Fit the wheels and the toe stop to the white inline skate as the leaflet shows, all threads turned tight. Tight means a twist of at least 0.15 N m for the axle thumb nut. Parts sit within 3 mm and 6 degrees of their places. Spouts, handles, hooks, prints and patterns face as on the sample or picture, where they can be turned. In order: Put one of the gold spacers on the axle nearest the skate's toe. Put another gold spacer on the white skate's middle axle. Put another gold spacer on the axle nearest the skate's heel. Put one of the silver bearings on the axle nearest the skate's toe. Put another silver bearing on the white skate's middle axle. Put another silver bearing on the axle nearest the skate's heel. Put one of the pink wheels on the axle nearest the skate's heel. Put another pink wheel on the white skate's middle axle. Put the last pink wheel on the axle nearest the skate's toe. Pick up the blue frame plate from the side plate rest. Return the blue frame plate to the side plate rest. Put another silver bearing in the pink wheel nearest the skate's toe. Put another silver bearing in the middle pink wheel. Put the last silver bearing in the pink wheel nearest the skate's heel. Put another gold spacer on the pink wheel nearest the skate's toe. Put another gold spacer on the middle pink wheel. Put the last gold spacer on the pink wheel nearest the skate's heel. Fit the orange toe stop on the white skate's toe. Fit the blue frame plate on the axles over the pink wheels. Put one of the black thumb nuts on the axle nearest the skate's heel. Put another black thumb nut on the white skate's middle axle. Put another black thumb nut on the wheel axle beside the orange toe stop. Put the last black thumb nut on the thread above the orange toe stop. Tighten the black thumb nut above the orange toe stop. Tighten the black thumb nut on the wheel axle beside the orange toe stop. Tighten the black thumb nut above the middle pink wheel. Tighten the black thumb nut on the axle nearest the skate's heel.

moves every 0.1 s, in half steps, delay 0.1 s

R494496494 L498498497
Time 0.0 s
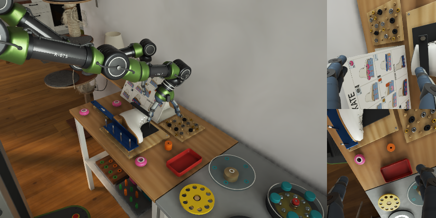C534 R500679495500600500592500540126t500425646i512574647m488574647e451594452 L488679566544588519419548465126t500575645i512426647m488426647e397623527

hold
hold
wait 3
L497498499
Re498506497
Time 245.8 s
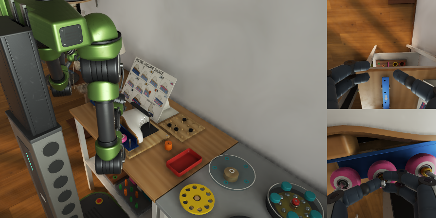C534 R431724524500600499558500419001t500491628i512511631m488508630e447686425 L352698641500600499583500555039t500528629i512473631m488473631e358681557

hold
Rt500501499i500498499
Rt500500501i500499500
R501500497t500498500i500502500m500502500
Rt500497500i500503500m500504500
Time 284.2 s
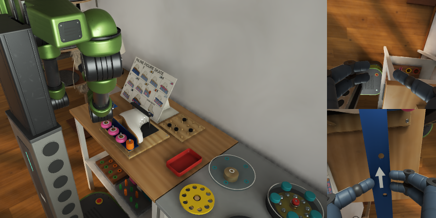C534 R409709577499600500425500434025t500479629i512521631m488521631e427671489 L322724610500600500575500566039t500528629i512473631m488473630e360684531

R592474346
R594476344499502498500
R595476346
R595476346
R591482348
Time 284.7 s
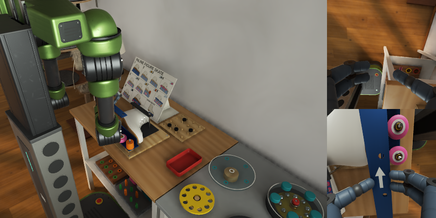C534 R430703544499600501424500435025t500479629i512521631m488521631e441684458 L322724610500600500575500566039t500528629i512473631m488473630e360684532

R584510360
R574540378
R552562413
R529566449
R511548476
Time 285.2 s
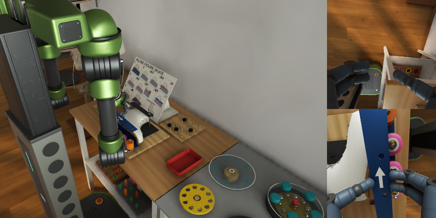C534 R443710523499600500424500435025t500479629i512521631m488521631e449684433 L322723610500600500575500566039t500528629i512473631m488473630e360684532

hold
R502510496
hold
hold
hold
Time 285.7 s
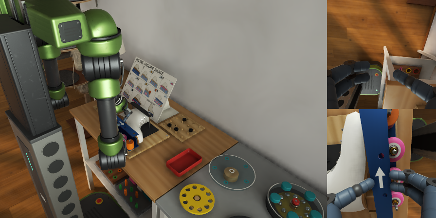C534 R443713522500600500424500435025t500479629i512521631m488521631e449684430 L322724610500600500575500566039t500528629i512473631m488473630e360684532

hold
R492504491
R483508485
R475514478
R472516478
R476518480
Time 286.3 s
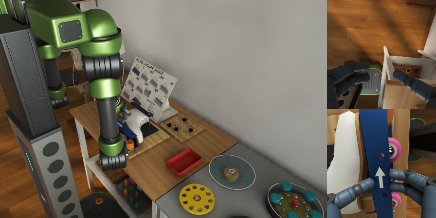C534 R441715520500600500424500435025t500479629i512521631m488521631e450684429 L322724610500600500575500566039t500528629i512473631m488473630e360684532

R483520485
R491518489
R496518493
R498516497
R499518498
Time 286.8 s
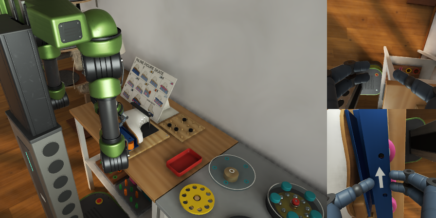C534 R438719517500600500424500435025t500479629i512521631m488521631e452683427 L322724610500600500575500566039t500528629i512473631m488473630e360684532

R499520498
R501520497
R501516497
hold
hold
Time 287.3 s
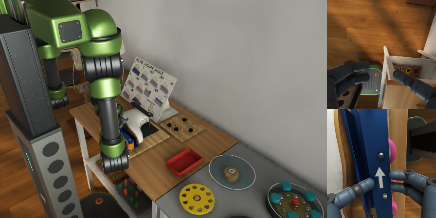C534 R438721517500600500424500435025t500479629i512521630m488521631e452683426 L322723610500600500575500566039t500528629i512473631m488473630e360684532

hold
R502502499
R502494499
R502486499
R501478497t500514492i500488495
R501470497
R502468499
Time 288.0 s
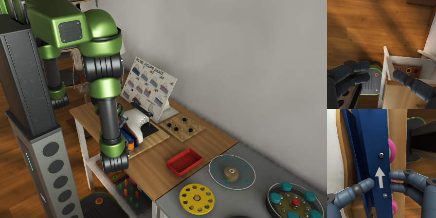C534 R438720517500600500424500435025t500479629i512521631m488521631e452683426 L322724610500600500575500566039t500528629i512473631m488473630e360684532

R511464507
R522462517
R531472523
R532486525
R523496518
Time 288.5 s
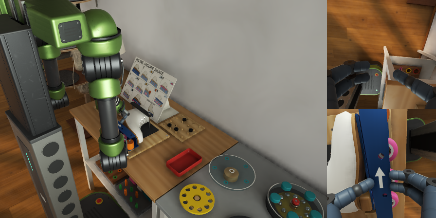C534 R441714520500600500424500435025t500479629i512521631m488521631e450684429 L322723610500600500575500566039t500528629i512473631m488473630e360684532

hold
hold
hold
hold
R494504490
R484508482
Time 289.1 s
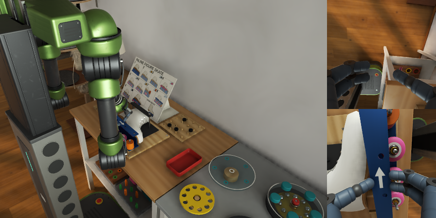C534 R443713522500600500424500435025t500479629i512521631m488521631e449684431 L322724610500600500575500566039t500528629i512473631m488473630e360684532

R478514476
R474516474
R476518477
R481520481
R490520488
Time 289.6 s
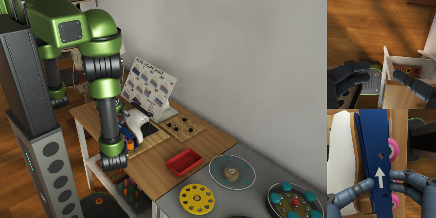C534 R439716519500600500424500435025t500479629i512521631m488521631e451684428 L322724610500600500575500566039t500528629i512473631m488473630e360684532

R495518492
R498516497
R499518498
R499520498
R501522497
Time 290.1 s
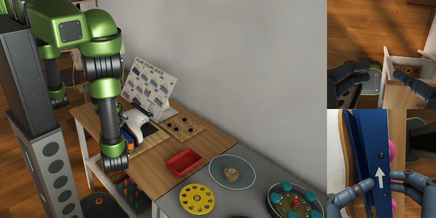C534 R438720517500600500424500435025t500479629i512521631m488521631e452683426 L322724610500600500575500566039t500528629i512473631m488473630e360684532

R501516497
hold
hold
hold
Rt500507496i500494497m500495498
Rt500500501i500499500m500499500
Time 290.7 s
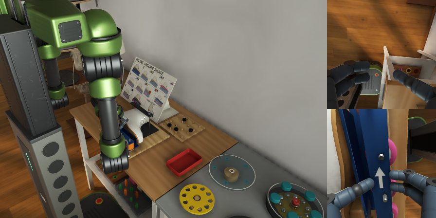C534 R438723517500600500424500435025t500479629i512521631m488521631e452683426 L322724610500600500575500566039t500528629i512473631m488473630e360684532

Rt500498500i500502500m500502500
Rt500497500i500503500m500503500
Rt500496500i500504500m500504500
hold
hold
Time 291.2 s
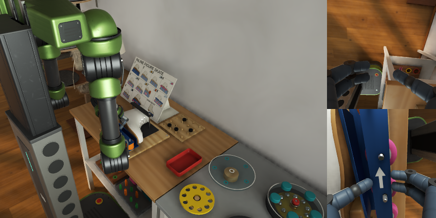C534 R438723517500600500424500435031t500476629i512524631m488524631e452683425 L322724610500600500575500566039t500528629i512473631m488473630e360684532

Rt500499500
R501496497
R501488497
R501472497
R500450500
R500438500
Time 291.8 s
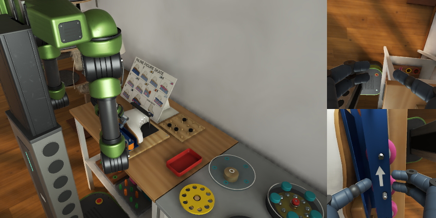C534 R438720517500600500424500435034t500475629i512525631m488525631e452683426 L322724610500600500575500566039t500528629i512473631m488473630e360684532

R500438500
R501454497
R501474497
R501488497
hold
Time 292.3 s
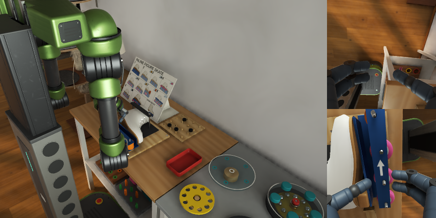C534 R438711517500600500424500435034t500475629i512525631m488525631e451684429 L322724610500600500575500566039t500528629i512473631m488473630e360684532

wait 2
Rt500499501
Rt500493507i500506506m500506506
Rt500478515i500521514m500521514
Rt500462516i500537516m500537516
Rt500462510i500540509m500540509
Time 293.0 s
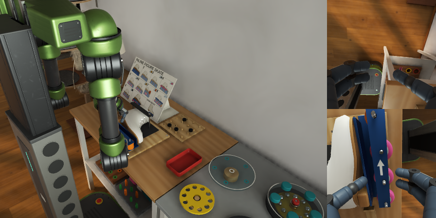C534 R438711517500600500424500435062t500460641i512539642m488539642e451684429 L322724610500600500575500566039t500528629i512473631m488473630e360684532

Rt500476503
Rt500487499i500513499m500513499
Rt500494498m500504499
hold
R504498495500502500500t500503500i500496500m500496500
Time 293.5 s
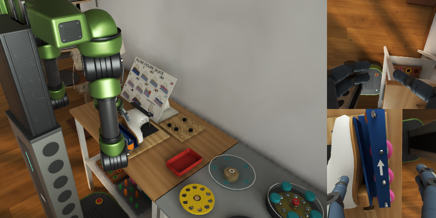C534 R438711517500600500424500435126t500426646i512574647m488574647e451684429 L322724610500600500575500566039t500528629i512473631m488473630e360684532

R518488487500514500500t500512500i500488500m500488500
R538476474500532500500t500512500
R573468454501560502500t500510499i500490499m500490499
R604464437503586501500t500510499i500490499m500490499
R632466429506602501500t500511500i500489500m500489500
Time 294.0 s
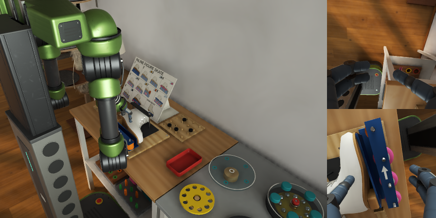C534 R447707512499600501410499457100t500441646i512558647m488558647e450683426 L322724610500600500575500566039t500528629i512473631m488473630e360684532

R648468431508606502500t500512500i500488500m500488500
R658474448510600501500t500512500i500488500m500488500
R662480469508590497500t500512500i500488500m500488500
R664488498507574496500t500512500i500488500m500488500
R664498525502558496500t500512500i500488500m500488500
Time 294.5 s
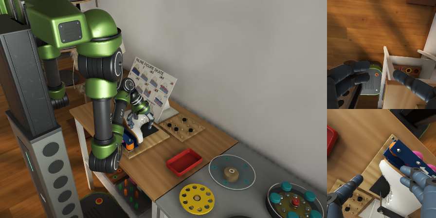C534 R478702504500600507402499521064t500459646i512540647m488540647e442684428 L322723610500600500575500566039t500528629i512473631m488473630e360684532

R663506549501542497500t500512500i500488500m500488500
R657514567501534497500t500512500i500488500m500488500
R653522579502534499500t500508500i500492500m500493500
R647528587500540500500t500510497i500492498m500492498
R643534592501550502500t500503500i500497500m500497500
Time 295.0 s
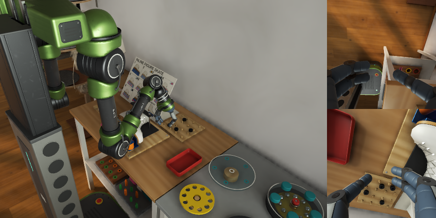C534 R508705516502600507412498547033t500475645i512525646m488525646e452684453 L322724610500600500575500566039t500528629i512473631m488473630e360684532

R636540596501560502500t500508498i500494499m500494499
R631548600502570503500t500519493i500485496m500485496
R624558599500576504500t500503500i500497500m500497500
R607574588496572505500t500493503i500503502m500503502
R589588574492562505500
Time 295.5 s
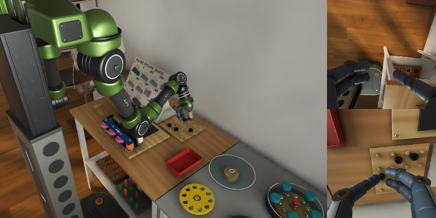C534 R532714534502600506438496579013t500486642i512516645m488516645e468677474 L322724610500600500575500566039t500528629i512473631m488473630e360684532

R560588550490544504500i500504501m500504501
R534578528492526503500
R512554511
R504530502
hold
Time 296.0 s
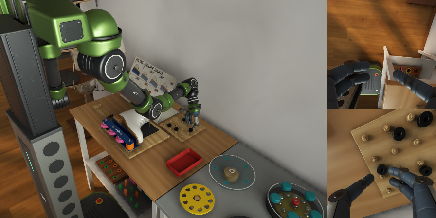C534 R542730543500600500460500592027t500477646i512522647m488522647e482664491 L322724610500600500575500566039t500528629i512473631m488473630e360684532

hold
hold
hold
R499516498500502500500
R498532497
R498540497
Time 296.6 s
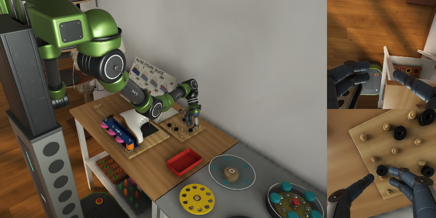C534 R542731543500600500460500592027t500477646i512522647m488522647e482664491 L322724610500600500575500566039t500528629i512473631m488473630e360684532

R498536497
R500524496
hold
R501504497
hold
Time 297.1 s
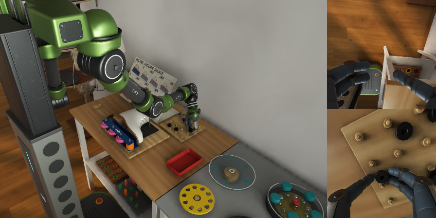C534 R542737543500600500461500592027t500477646i512522647m488522647e483663492 L322724610500600500575500566039t500528629i512473631m488473630e360684532

hold
Rt500499500
Rt500505500i500495500m500495500
hold
Ri500495500m500495500
Rt500505500i500495500m500495500
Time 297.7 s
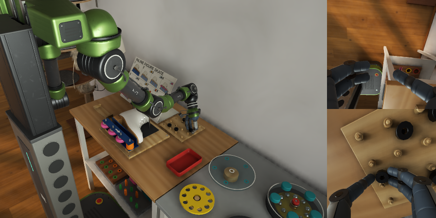C534 R542737543500600500461500592021t500480646i512518647m488518647e483663492 L322724610500600500575500566039t500528629i512473631m488473630e360684532

Rt500501500i500499500m500495500
Rt500503499i500498499m500498499
Rt500509496i500494497m500495497
Rt500515494i500489496m500491496
Rt500516494i500489496m500489496
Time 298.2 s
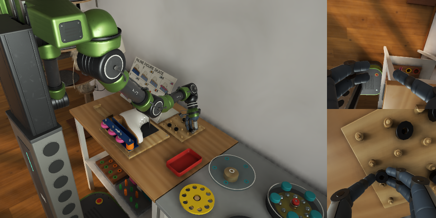C534 R542737543500600500461500592018t500481645i512517646m488516646e483663492 L322724610500600500575500566039t500528629i512473631m488473630e360684532

Ri500489496
Rt500513495
Ri500488496
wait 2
R499488498
R499472498
R498442497502498499500
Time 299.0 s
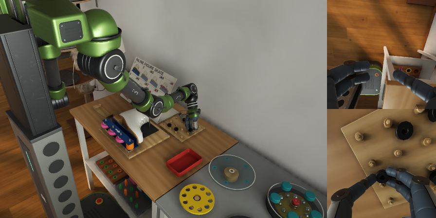C534 R542736543500600500461500592016t500483645i512517646m488515646e483663492 L322724610500600500575500566039t500528629i512473631m488473630e360684532

R495414492503494498500
R482388478505478497500
R464372461507460496500
R439386437503432498500
R414410415497406499500
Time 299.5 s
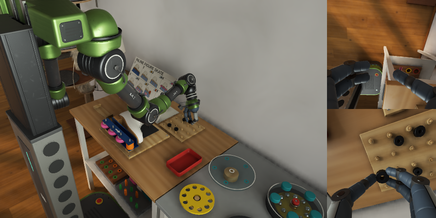C534 R539718540502600503449498586016t500483645i512517646m488515646e478669486 L322724610500600500575500566039t500528629i512473631m488473630e360684532

R391440405493386500500
R376456408491376501500
R360466420493374500500
R349468436497374499500
R338472456499380498500i500486495m500493497
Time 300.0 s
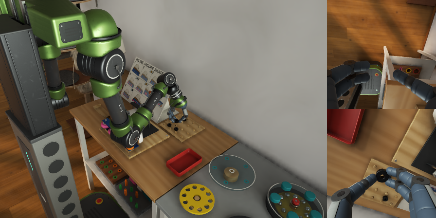C534 R516707524500600501403500525015t500483645i512517647m488513645e458682463 L322724610500600500575500566039t500528629i512473631m488473630e360684532

R332472473500386500500
R329474491500394500500
R327476507501400502500
R327478519501406502500
R328480527499410503500
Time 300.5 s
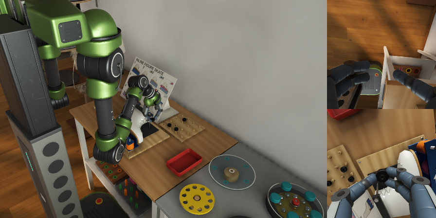C534 R482701521501600500413501451015t500483645i512517647m488513645e445685440 L322724610500600500575500566039t500528629i512473631m488473630e360684532

R328480535499412503500
R329480539499416503500
R329480544499418503500
R330482545499420503500
R329488548500422504500
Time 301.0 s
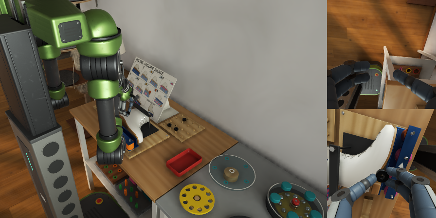C534 R448697528501600500455500411015t500483645i512517647m488513645e446685437 L322724610500600500575500566039t500528629i512473631m488473630e360684532

R332498549500424504500
R353534545499434503500
R380572538499448503500
R421592524499466503500
R455586512
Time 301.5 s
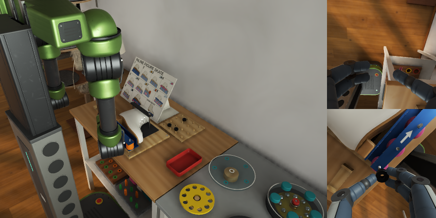C534 R418704537501600499502499400015t500483645i512517647m488513645e445685447 L322724610500600500575500566039t500528629i512473631m488473630e360684532

R481560503502492503500
R493534500i500485494m500494498
hold
hold
hold
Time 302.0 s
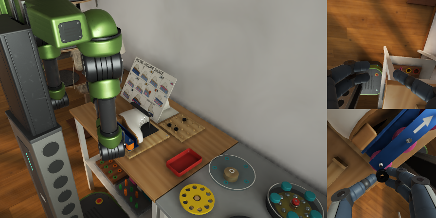C534 R415712538500600500506500400015t500483645i512517647m488513645e446685444 L322724610500600500575500566039t500528629i512473631m488473630e360684532

hold
R512502500
R519506500
R522512501
R516516499
R509516499
